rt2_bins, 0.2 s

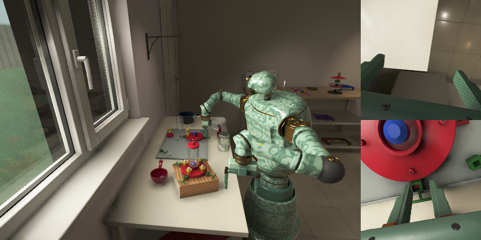R 385 -338 843, 1 0 -100, -34 -94 0, 28. L 461 381 934, 6 11 -99, -90 44 0, 110. Base. Camera 826 1015 1525, -17 -91 -37, -98 20 -4

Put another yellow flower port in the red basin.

0 131 103 141 126 121 123 190 128 128 128 128 128 128 1 128 128 128
